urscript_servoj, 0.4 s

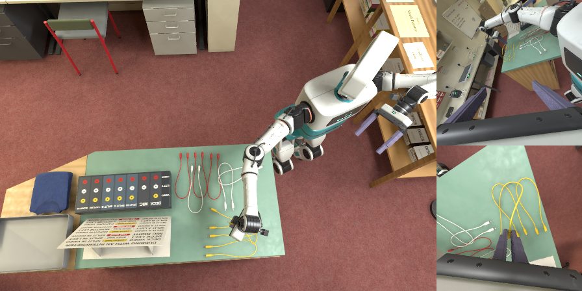R joints 122 71 -113 45 -99 107 -65, 358 -715 145, -17 -12 -98, 56 -83 0, 10. L joints 127 43 -77 124 -62 53 -17, 316 -48 363, 25 -77 -59, -85 11 -51, 128. Torso joints 356. Base. Camera 449 -873 1507, -32 18 -93, 44 90 2
servoj([2.1290, 1.2446, -1.9771, 0.7883, -1.7343, 1.8733, -1.1333]) # right
rq_move(234) # right
servoj([2.2249, 0.7472, -1.3384, 2.1559, -1.0903, 0.9235, -0.2951]) # left
rq_move(0) # left
set_torso([0.356])
set_base([0.000, 0.000, 0.0000])

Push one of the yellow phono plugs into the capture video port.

servoj([2.1879, 1.1480, -1.8599, 0.7473, -1.6113, 1.9392, -1.0818]) # right
rq_move(255) # right
set_base([0.000, 0.000, 0.0001])
